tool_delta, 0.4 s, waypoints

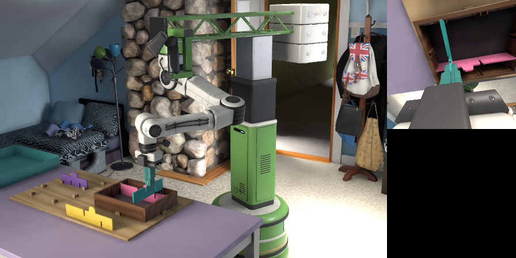R -180 670 1689, 0 100 1, -82 0 57, 4. Base. Camera 1526, -1 27 96, 100 3 0

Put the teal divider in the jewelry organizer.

R501500529500500500496
